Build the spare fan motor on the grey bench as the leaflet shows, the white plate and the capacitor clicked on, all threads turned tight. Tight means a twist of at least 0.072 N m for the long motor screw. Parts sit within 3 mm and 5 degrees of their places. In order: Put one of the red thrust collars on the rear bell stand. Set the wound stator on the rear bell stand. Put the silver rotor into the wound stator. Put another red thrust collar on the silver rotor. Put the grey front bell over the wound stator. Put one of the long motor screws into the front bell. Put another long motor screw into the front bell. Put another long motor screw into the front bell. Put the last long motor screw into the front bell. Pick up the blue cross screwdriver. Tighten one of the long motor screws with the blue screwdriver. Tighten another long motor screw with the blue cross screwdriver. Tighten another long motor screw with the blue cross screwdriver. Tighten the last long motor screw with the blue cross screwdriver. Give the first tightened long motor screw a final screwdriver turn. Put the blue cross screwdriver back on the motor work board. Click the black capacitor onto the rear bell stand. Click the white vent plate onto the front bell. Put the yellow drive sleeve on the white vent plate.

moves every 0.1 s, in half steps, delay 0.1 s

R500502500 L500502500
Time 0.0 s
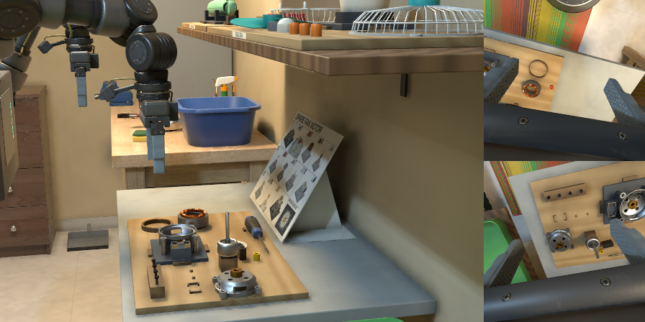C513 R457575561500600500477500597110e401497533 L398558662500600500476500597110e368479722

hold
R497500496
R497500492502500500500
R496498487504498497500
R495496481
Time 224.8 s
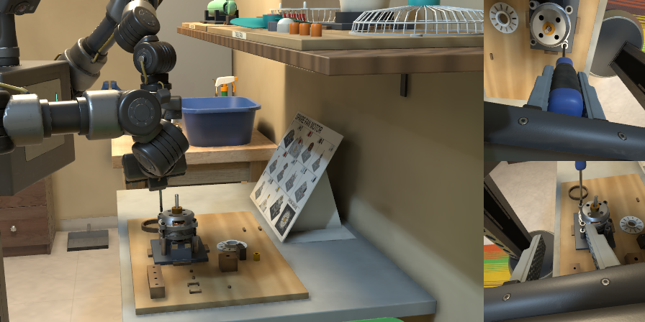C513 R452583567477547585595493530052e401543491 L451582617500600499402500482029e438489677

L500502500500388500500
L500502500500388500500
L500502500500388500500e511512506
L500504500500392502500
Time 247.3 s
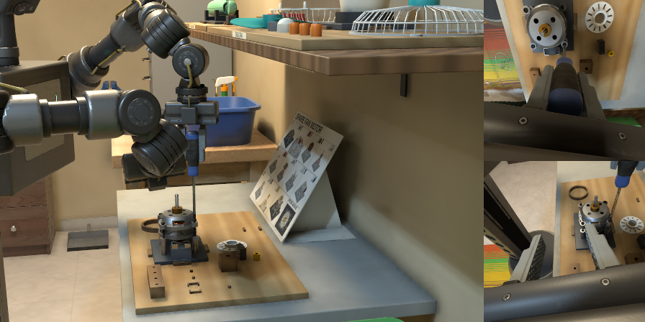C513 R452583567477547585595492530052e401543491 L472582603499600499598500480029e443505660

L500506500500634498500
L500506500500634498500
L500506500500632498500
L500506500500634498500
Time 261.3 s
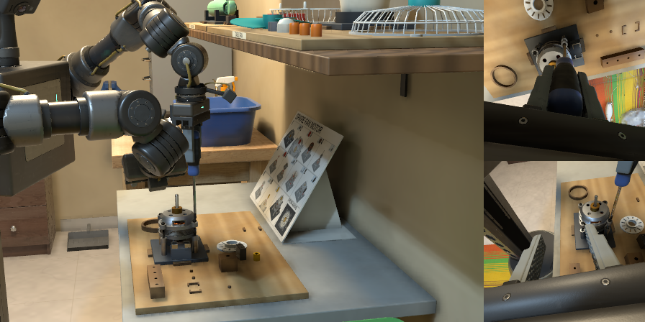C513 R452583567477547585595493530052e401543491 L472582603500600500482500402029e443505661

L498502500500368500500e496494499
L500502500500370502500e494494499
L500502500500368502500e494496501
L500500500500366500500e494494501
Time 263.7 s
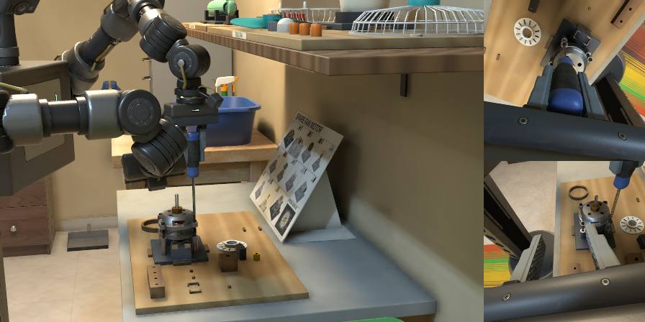C513 R452583567477547585595492530052e401543491 L471583603500600500407500463029e437498659

L500508500500632500500e498498502
L500508500500634500500e498496502
L500508500500634502500e498498502
L500508500500634502500e496496501
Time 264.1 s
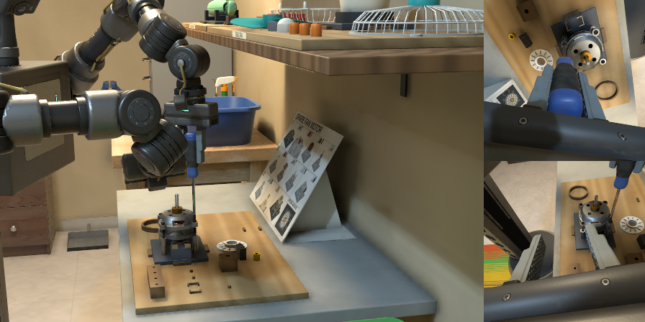C513 R452583567477547585595492530052e401543491 L471583603501600500413501549029e436498659

L500508500500632502500e496498501
L498508500500606500500e496496499
L498508500500560500500
L498508500500522502500
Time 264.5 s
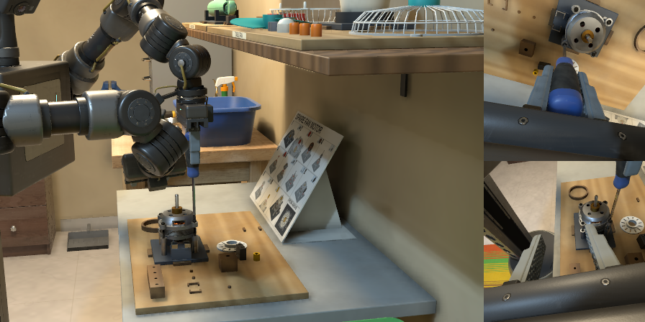C513 R452583567477547585595493530052e401543491 L472583603501600500478500598029e436497659

hold
hold
L498500500500482502500
L498496500500458502500
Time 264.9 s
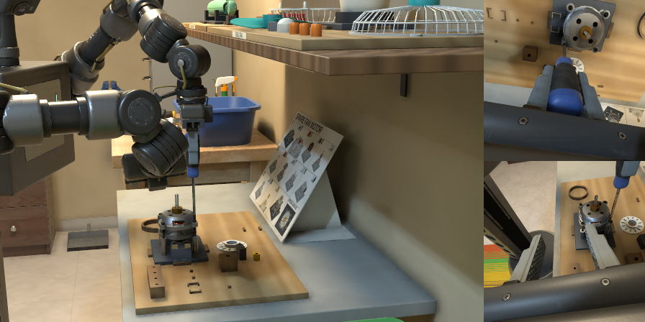C513 R452583567477547585595493530052e401543491 L472583603501600500487500599029e436497659

L498494500500420502500
L498496500498392500500
L500500502500374500500
L500502502500370500500
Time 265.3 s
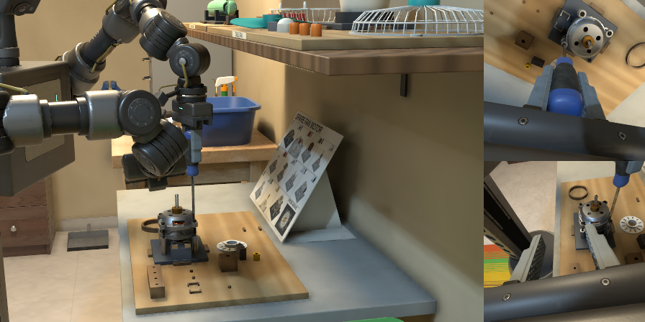C513 R452583567477547585595493530052e401543491 L471582603500600500442500582029e438499660

L500502500500370500500
L500502500500368500500
L498502500500368500500e508512499
L498502502500368500500e500500498
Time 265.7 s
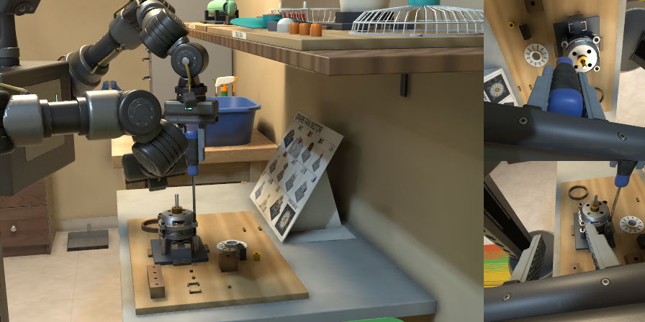C513 R452583567477547585595493530052e401543491 L472582603500600500400500507029e443504661

L498502502500370500500e496494499
L498502500500368500500e496492499
L500502500500368500500e494492499
L500502500500368500500e494494499
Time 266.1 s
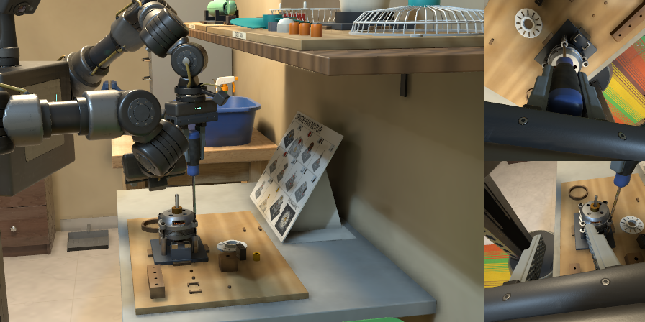C513 R452583567477547585595493530052e401543491 L471582603500600500433500426029e443505661

L500502502500368500500e496496499
L498500502500368500500e496496501
L498502500500368500500e496494501
L498502500500368500500e494494499
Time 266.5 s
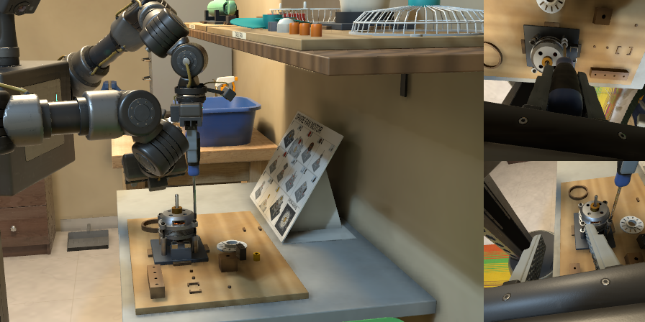C513 R452583567477547585595493530052e401543491 L472582603500600500516500401029e443505661

L500502500500368502500e494494499
L500502500498370502500e496494501
L500502500500368500500e496494501
L500502502500370500500e496494501
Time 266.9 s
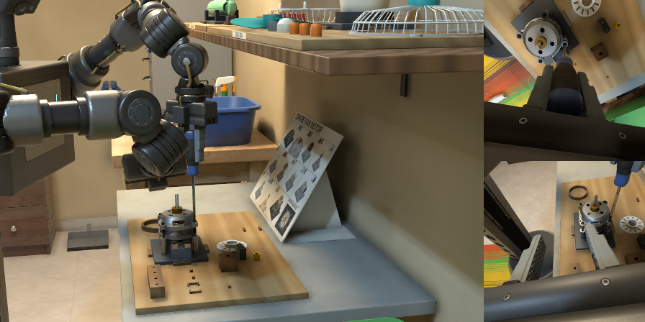C513 R452583567477547585595493530052e401543491 L471582603500600500587500450029e443505660

L498508502500392500500e500500500
L498514502500426500500e504504501
L500512500500502500500e498496500
L500508502500576502500e489486498
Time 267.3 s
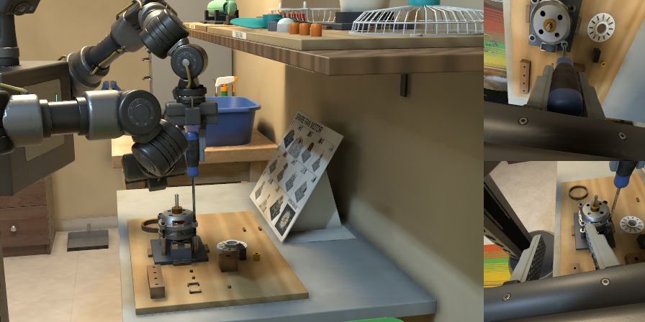C513 R452583567477547585595493530052e401543491 L471583603501600499598500521029e444506661

L498508502502620500500
L498508500502630500500
L500508500502634500500
L500508502502634500500
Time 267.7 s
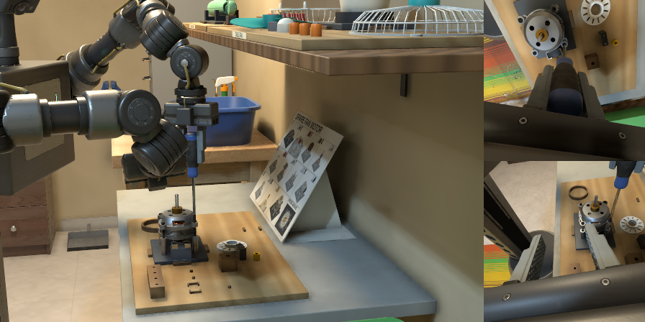C513 R452583567477547585595492530052e401543491 L471583603500600499591499459029e442502661

L500508502500636500500
L498508502500634498500
L500508500502634498500e483486495
L500508500502632498500e491496494
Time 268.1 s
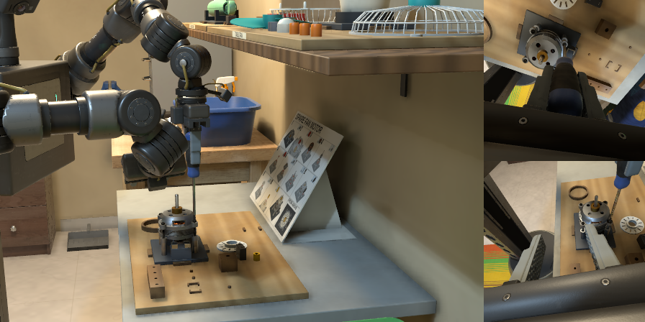C513 R452583567477547585595493530052e401543491 L471583604500600499525499403029e438498660

L502508500502634500500e495500497
L500508500500634500500e498498500
L500508500500634500500e498498500
L500508500500636500500e498498502
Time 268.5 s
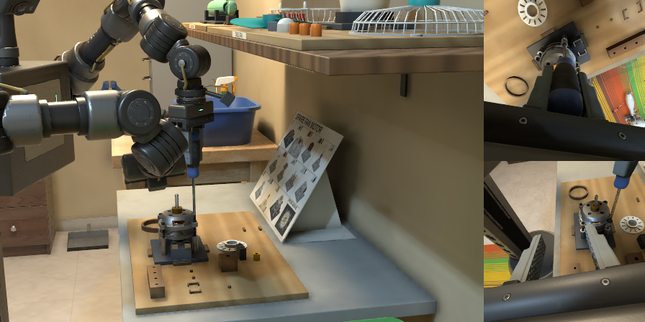C513 R452583567477547585595492530052e401543491 L471583603500600500441500419029e437498659

L500508500500634500500e498498502
L500508500500634500500e498496502
L500508500500632500500e498496502
L500508500498634500500e496494503
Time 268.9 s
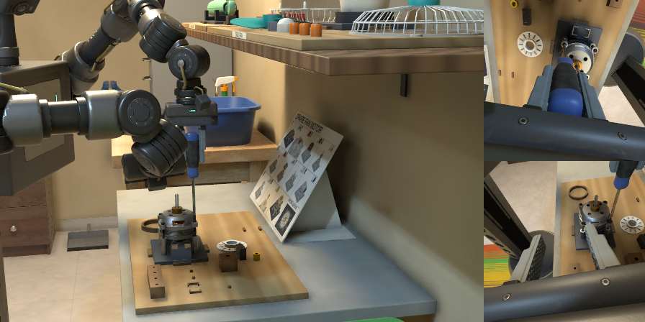C513 R452583567477547585595492530052e401543491 L471583603500600500400500495029e437498659

L500508500500634502500e498498502
L500508500500634502500e498498500
L500508500500632502500e498498500
L498508500500626502500e496498501
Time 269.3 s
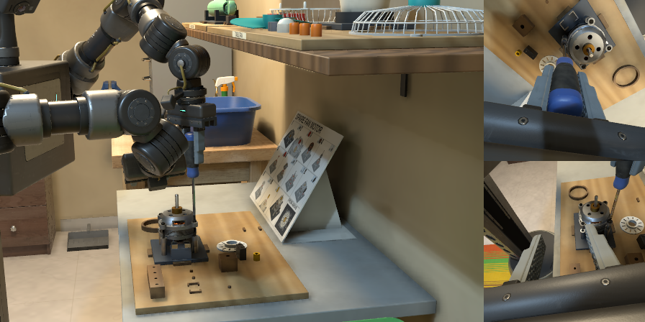C513 R452583567477547585595492530052e401543491 L472583603501600500433500575029e436497659

L498508500500584500500e498498500
L498508500500540502500
hold
hold
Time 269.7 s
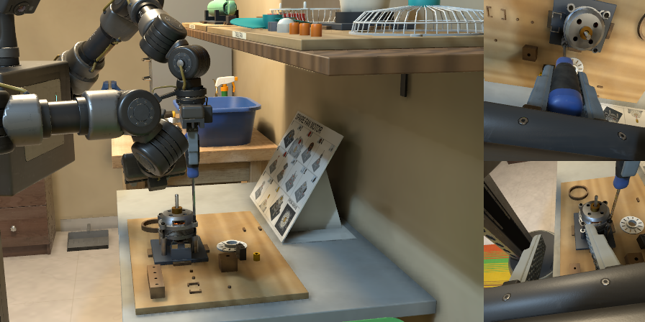C513 R452583567477547585595492530052e401543491 L472583603501600500486501599029e436497660

hold
L498500500500488502500
L498496500500470502500
L498494500500436502500
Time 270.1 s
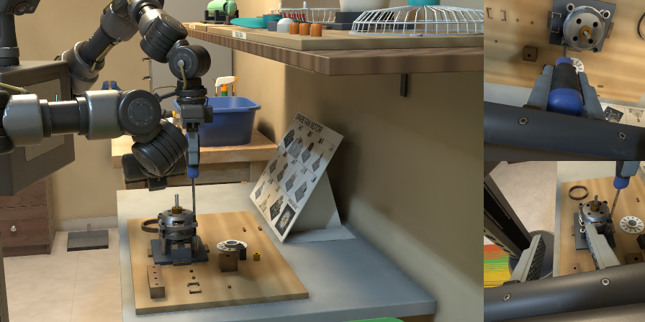C513 R452583567477547585595493530052e401543491 L472583603501600500484500599029e436497659

L498496500500408500500
L498500502500390500500
L500502502500386500500
L500502500500386500500
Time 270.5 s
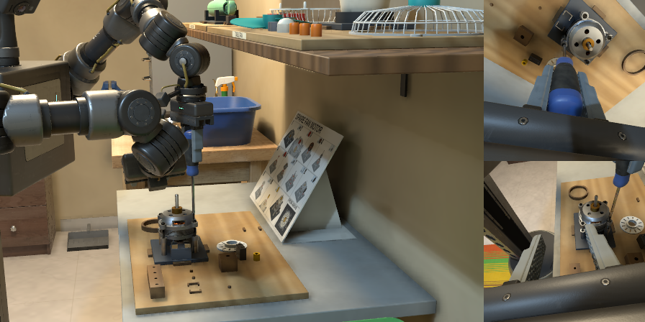C513 R452583567477547585595492530052e401543491 L471582603500600500435500576029e439500660

L500502500500386500500
L498502500500386500500
L498502502500386500500e508510499
L500502502500386500500e500500498
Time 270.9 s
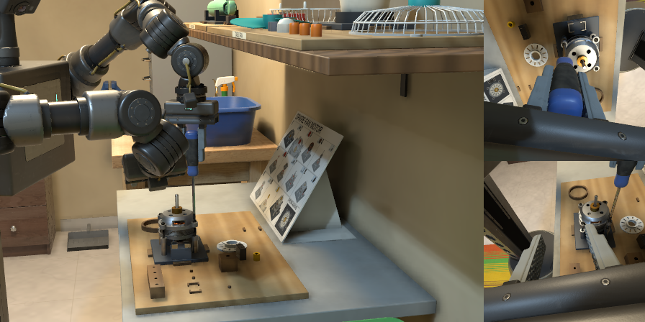C513 R452583567477547585595493530052e401543491 L471582603500600500400500508029e443504661

L500502500500386500500e494492499
L500502500500388500500e494494499
L498502500500388500500e496496499
L498502502500384500500e496494499
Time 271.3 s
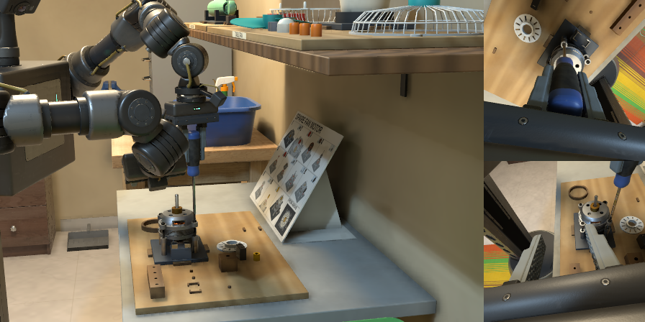C513 R452583567477547585595493530052e401543491 L472582603500600500423500437029e443505661

L500500502500386500500e496492499
L500500502500388500500e496494499
L500502500500386500500e496496499
L498502500500386500500e496494499
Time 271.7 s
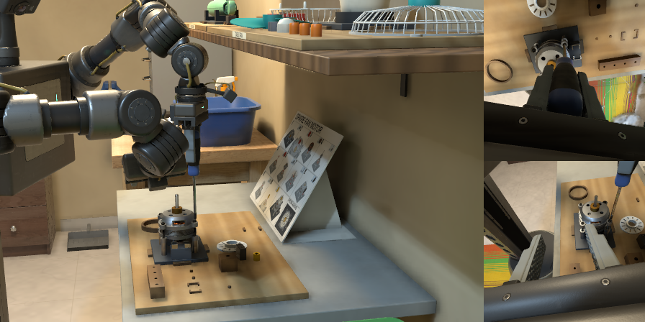C513 R452583567477547585595493530052e401543491 L472582603500600500490500401029e443505661

L498502500500386500500e496494499
L498502500500386500500e496496499
L500502500500386502500e494496499
L500502500500386502500e494496501
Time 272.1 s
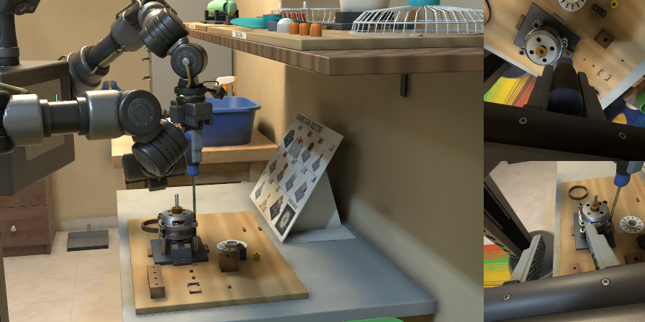C513 R452583567477547585595493530052e401543491 L471582603500600500563500422029e443505661

L500502502500388500500e496494501
L498502502500386500500e498494502
L498502502500390500500e498494502
L498510500500416500500
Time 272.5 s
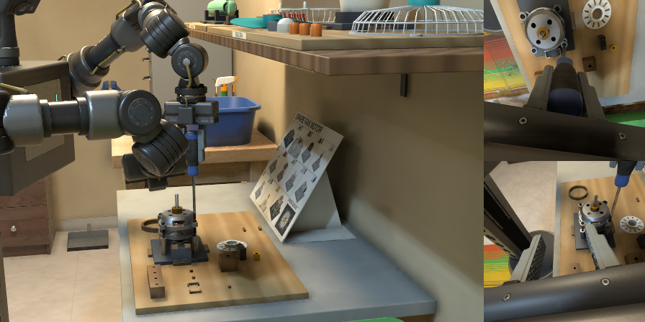C513 R452583567477547585595493530052e401543491 L472582603500600500599500488029e443505660

L500518500500446500500
L500516500500474500500
L500512502500490502500
hold
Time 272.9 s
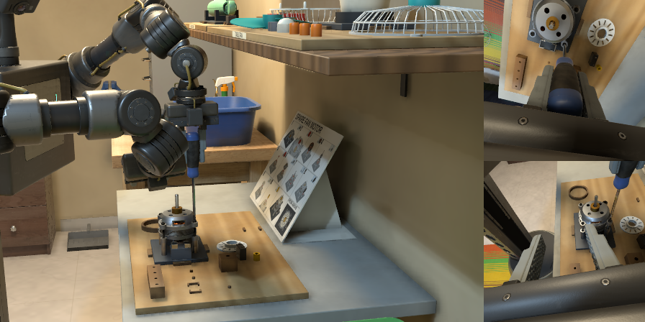C513 R452583567477547585595492530052e401543491 L471583603501600499595500531029e445507661

hold
hold
L498512502502544500500
L498512502502588500500e482478499
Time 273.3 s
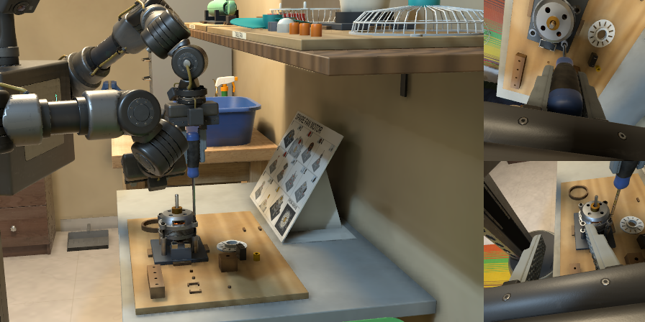C513 R452583567477547585595492530052e401543491 L472583603500600499595500532029e445507661

L500512502502614500500e477472498
L500512502502618502500e475474494
L500512500502616500500e476474492
L500512500502618500500e474476492
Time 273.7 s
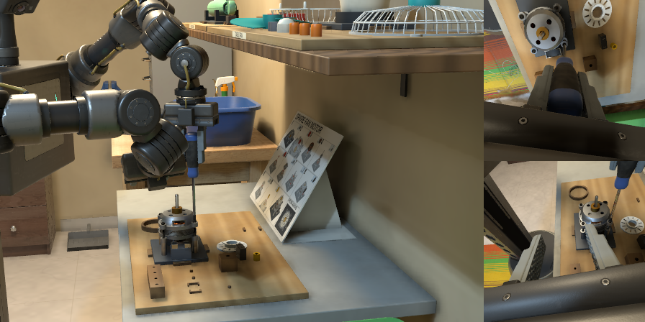C513 R452583567477547585595492530052e401543491 L471583603500600499595500467029e442503661

L500512500502618500500e474476492
L500512502502618500500e481484495
L500512502502618500500e487488496
L500512502500618500500e491494497
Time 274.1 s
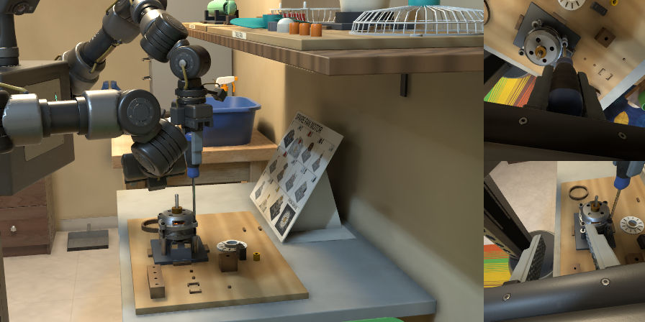C513 R452583567477547585595492530052e401543491 L471583603500600499544499410029e438499660

L500512502500618500500e496496499
L500512500500616498500e500500500
L500512500500598500500e500498498
L500512500500580500500e500500500
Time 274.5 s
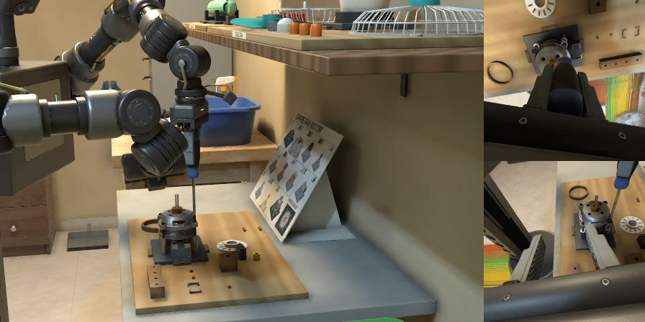C513 R452583567477547585595492530052e401543491 L471583603500600500469500405029e437498660

L500512500500570500500e498498500
L500512500500568500500e498500500
L502512500500566500500e500500500
L502512500500566500500e502500502
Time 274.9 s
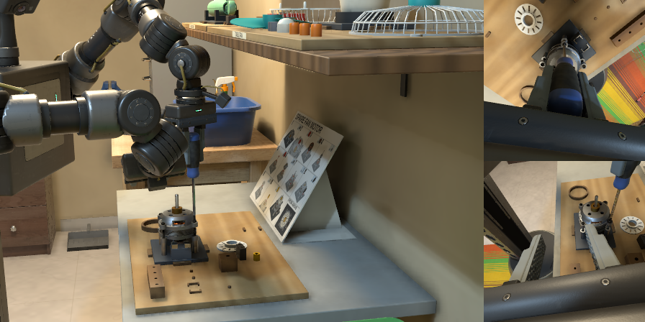C513 R452583567477547585595492530052e401543491 L471583603500600500427500431029e437498659

L500512500500566500500e500498502
L500512500500566500500e500500502
L500512500500568500500e500500502
L502512500500564502500
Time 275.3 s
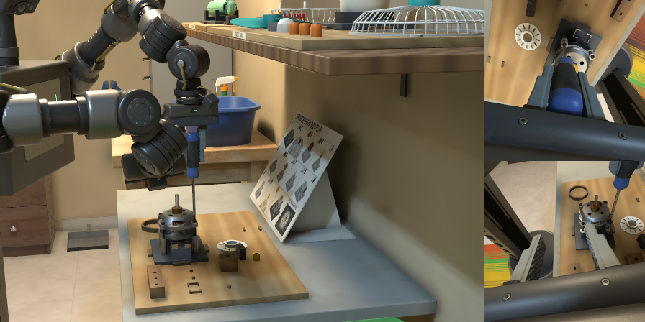C513 R452583567477547585595492530052e401543491 L471583604501600500405501468029e437498659

L502512500500552502500
L500502500500498500500
L500502500
hold
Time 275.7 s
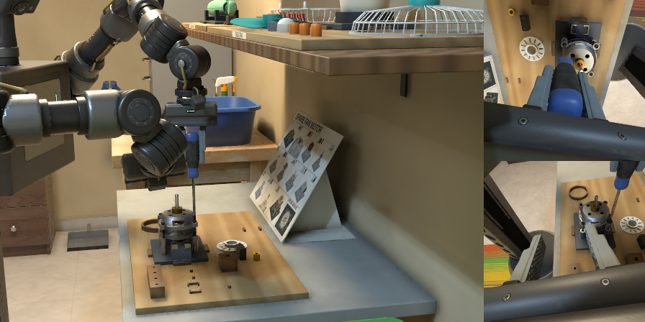C513 R452583567477547585595492530052e401543491 L471583603500600500400500494029e436498659

hold
hold
L500484500
L500468500
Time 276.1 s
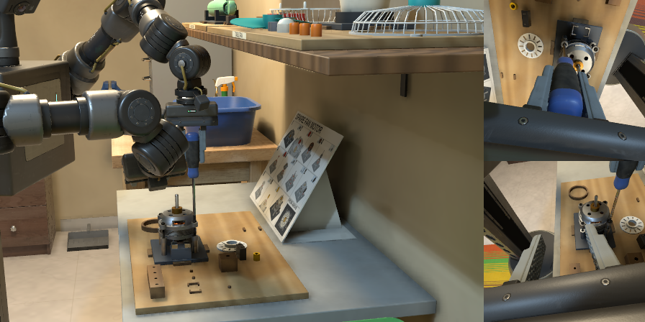C513 R452583567477547585595493530052e401543491 L471583603500600500401500488029e437498659

L494472499500496500500e491488504
L486490499500490500500e499496504
L479500498500480500500e501498504
L473502495500470500500
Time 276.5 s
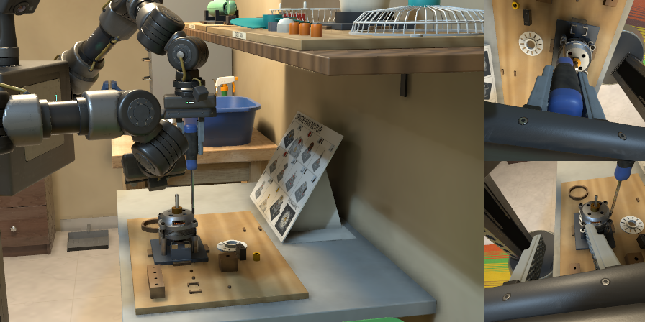C513 R452583567477547585595492530052e401543491 L470578603500600500401500485029e436497660

L464502494500466500500
L460502493500464500500
L460502493500464500500
L460502493500464500500
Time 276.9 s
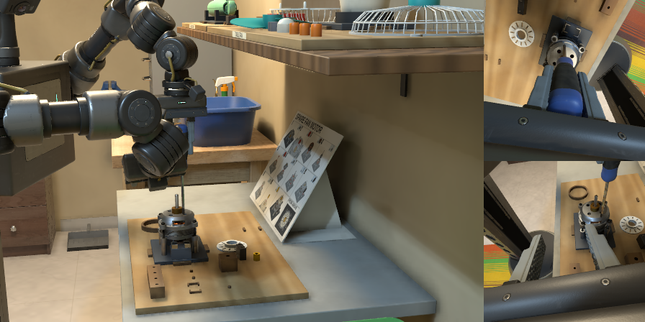C513 R452583567477547585595493530052e401543491 L464578602501600500407501464029e436496661

L462502493500464502500
L464502494500466502500
L473502495500474500500
L481502497500484500500
